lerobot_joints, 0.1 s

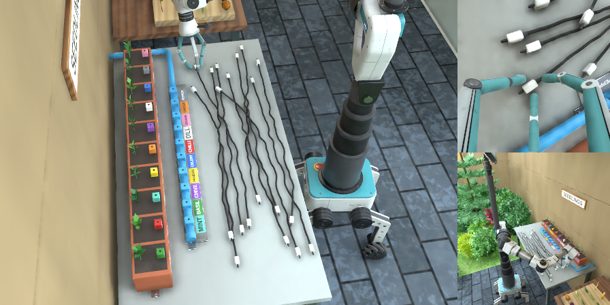R joints 67 42 -68 74 90 -88 -18, 630 -260 817, -14 30 -94, 69 71 12, 32, tips 0 -22 199, 20 11 200, -19 12 200. Torso joints 361. Base. Camera 507 1366 2294, 0 -62 -78, -100 1 0
{"j1.pos": 66.6, "j2.pos": 41.7, "j3.pos": -67.7, "j4.pos": 74.5, "j5.pos": 90.0, "j6.pos": -88.2, "j7.pos": -18.2, "grip.pos": 18, "thumb_x.pos": 0.0, "thumb_y.pos": -22.1, "thumb_z.pos": 199.0, "index_x.pos": 20.0, "index_y.pos": 11.0, "index_z.pos": 199.9, "middle_x.pos": -19.0, "middle_y.pos": 11.6, "middle_z.pos": 199.6, "t1.pos": 360.6, "forward.pos": 0.0, "left.pos": 0.0, "turn_left.pos": 0.0}

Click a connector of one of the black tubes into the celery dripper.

{"j1.pos": 67.1, "j2.pos": 42.1, "j3.pos": -67.3, "j4.pos": 75.3, "j5.pos": 90.4, "j6.pos": -88.8, "j7.pos": -17.2, "grip.pos": 19, "thumb_x.pos": 0.0, "thumb_y.pos": -22.2, "thumb_z.pos": 198.9, "index_x.pos": 19.5, "index_y.pos": 11.0, "index_z.pos": 199.4, "middle_x.pos": -21.7, "middle_y.pos": 12.4, "middle_z.pos": 200.4, "t1.pos": 360.6, "forward.pos": 0.0, "left.pos": 0.0, "turn_left.pos": 0.0}
